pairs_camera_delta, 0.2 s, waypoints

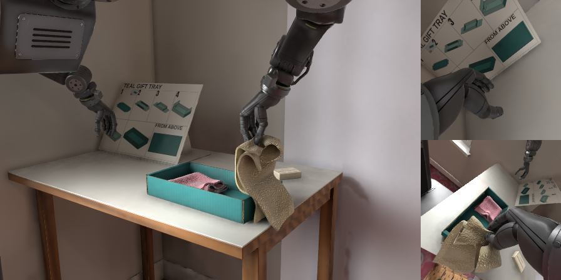R 105 3 852, 12 99 11, -76 2 65, 1, tips 14 38 102, 18 52 106, 5 52 106, -10 45 102, -23 46 92. L -352 -23 1269, -3 99 13, -51 10 -86, 43, tips 12 -12 105, 18 -67 105, 3 -68 105, -11 -68 102, -24 -69 92. Base. Camera 1082, -1 -98 -20

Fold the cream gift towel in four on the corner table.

R: position x=-13 y=+12 z=+14 rotation rx=+0.1 ry=+0.0 rz=-0.1 grip=-1 thumb thumb_x=+5 thumb_y=+34 thumb_z=-26 index index_x=-2 index_y=-27 index_z=-13 middle middle_x=+0 middle_y=-15 middle_z=-7 ring ring_x=+0 ring_y=-1 ring_z=+0 little little_x=+0 little_y=+0 little_z=+0 | L: rotation rx=+0.0 ry=+0.0 rz=-0.1 grip=+1 thumb thumb_x=+0 thumb_y=+0 thumb_z=+0 index index_x=+0 index_y=+0 index_z=+0 middle middle_x=+0 middle_y=+0 middle_z=+0 ring ring_x=+0 ring_y=+0 ring_z=+0 little little_x=+0 little_y=+0 little_z=+0 | base forward=+0 left=+0 turn_left=+0.0
